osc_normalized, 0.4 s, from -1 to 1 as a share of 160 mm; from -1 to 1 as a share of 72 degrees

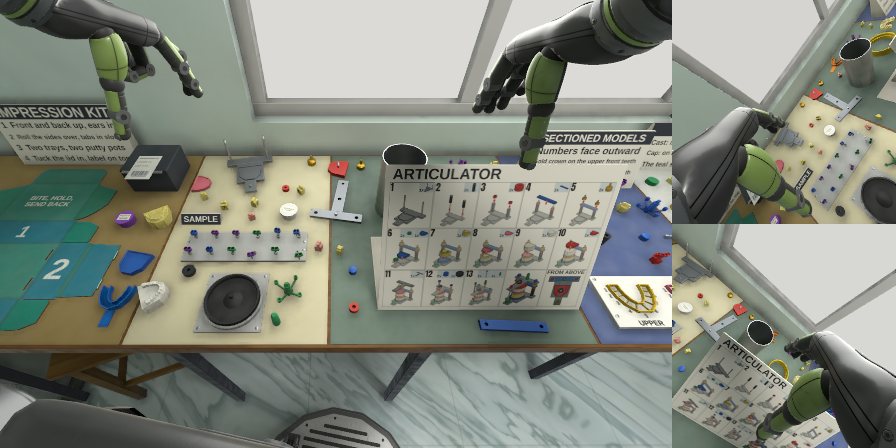R 446 -131 359, -1 0 -100, 96 27 -1, 96, tips 15 -12 123, 21 106 124, 4 106 125, -13 107 122, -28 104 102. L 416 303 361, 0 0 -100, -97 26 0, 96, tips 15 12 123, 24 -105 124, 6 -106 125, -10 -40 68, -21 -39 61. Base. Camera 98 14 561, 63 11 -77, 17 -98 0

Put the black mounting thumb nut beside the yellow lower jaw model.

[0.000, -0.002, 0.000, 0.000, 0.000, 0.000, -1.00, 0.000, 0.000, 0.000, 0.000, 0.000, 0.000, 0.000, 0.000, 0.000, 0.000, 0.000, 0.000, 0.000, 0.000, 0.000, -0.042, 0.061, -0.233, 0.000, -0.006, -0.114, -0.63, 0.000, -0.073, 0.006, 0.005, 0.096, 0.007, 0.000, 0.075, 0.000, -0.001, -0.001, -0.008, 0.000, 0.000, 0.000, 0.000, 0.000, 0.000]
